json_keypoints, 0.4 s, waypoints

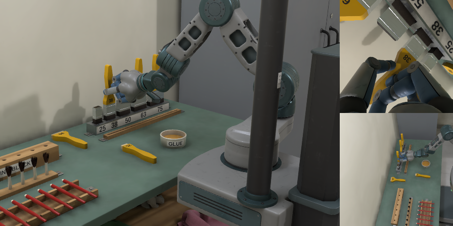R 672 -72 139, 94 2 -35, -2 100 1, 10, tips 0 -15 158, -15 0 128, 0 15 159, 23 0 97. Base. Camera -534 1012 615, 62 -72 -33, -75 -66 2
{"arm": {"points": [559.8, -75.0, 180.9, 672.5, -87.5, 138.8, 671.9, -57.4, 139.0], "thumb": [0.0, -14.6, 157.6], "index": [-15.1, 0.0, 128.3], "middle": [0.0, 14.5, 159.3], "ring": [22.9, 0.0, 96.6]}, "base": [0.0, 0.0, 0.000]}

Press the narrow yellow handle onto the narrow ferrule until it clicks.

{"arm": {"points": [561.2, -75.0, 173.0, 673.1, -82.6, 129.1, 672.7, -62.6, 129.3], "thumb": [0.0, -12.6, 157.6], "index": [-18.4, 0.0, 125.0], "middle": [0.0, 8.6, 155.8], "ring": [23.6, 0.0, 98.5]}, "base": [0.0, 0.0, 0.001]}
